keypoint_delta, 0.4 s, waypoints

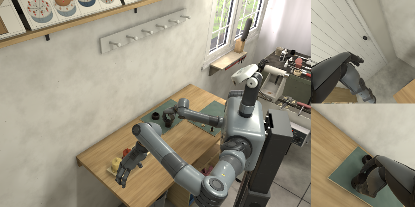R 112 1236 1442, 0 100 -1, -73 0 69, 34, tips 18 21 123, 26 72 125, 6 71 124, -14 43 57. L -95 938 746, 0 100 1, 74 0 67, 96, tips 17 13 122, 29 -106 123, 6 -107 125, -18 -107 121. Camera 2169, 1 60 80, 100 -2 0

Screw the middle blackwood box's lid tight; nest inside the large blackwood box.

R498496498481500505520499499t505536487i498480495m500484494r500500500 L499500501
